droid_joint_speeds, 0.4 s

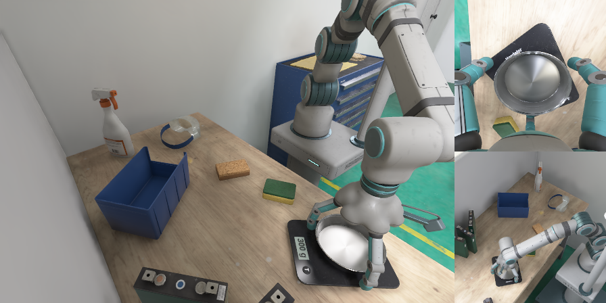R joints -54 18 13 90 2 60 63, 397 422 49, -2 1 -100, 99 -17 -3, 162, tips 0 -91 179, 79 46 179, -79 46 179. Camera 809 524 546, -45 -67 -59, -82 57 -2

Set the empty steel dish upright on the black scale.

[-0.02, -0.37, -0.02, 0.22, -0.04, -0.09, 0.04, 0.12, 0.000, 0.000, 0.000, 0.000, 0.000, 0.000, 0.000, 0.000, 0.000]
